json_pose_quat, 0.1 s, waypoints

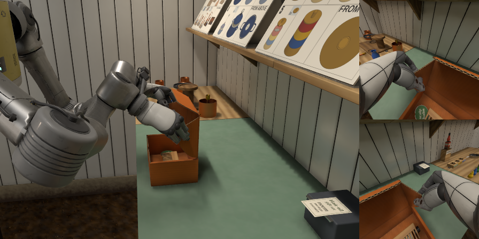R 612 -81 956, 47 41 -78, 66 -75 0, 0, tips 17 43 134, 18 59 137, 7 47 71, -11 45 63. L 606 153 945, 52 -35 -78, -57 -82 -1, 0, tips 19 -44 122, 19 -61 123, 7 -47 70, -11 -45 62. Base. Camera 532 -886 1304, 8 94 -35, 100 -9 -1
{"right": {"position": [0.612, -0.081, 0.956], "rotation": [0.117, -0.884, -0.330, -0.310], "gripper": 0.000, "thumb": [0.017, 0.043, 0.134], "index": [0.018, 0.059, 0.137], "middle": [0.007, 0.047, 0.071], "ring": [-0.011, 0.045, 0.063]}, "left": {"position": [0.606, 0.153, 0.945], "rotation": [0.095, 0.900, -0.283, 0.317], "gripper": 0.000, "thumb": [0.019, -0.044, 0.122], "index": [0.019, -0.061, 0.123], "middle": [0.007, -0.047, 0.070], "ring": [-0.011, -0.045, 0.062]}, "base": [0.000, 0.000, 0.000]}

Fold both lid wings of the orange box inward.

{"right": {"position": [0.610, -0.073, 0.954], "rotation": [0.107, -0.892, -0.314, -0.306], "thumb": [0.017, 0.042, 0.134], "index": [0.020, 0.058, 0.136]}, "left": {"position": [0.605, 0.145, 0.943], "rotation": [0.090, 0.909, -0.270, 0.306], "middle": [0.007, -0.047, 0.071], "ring": [-0.011, -0.045, 0.063]}}
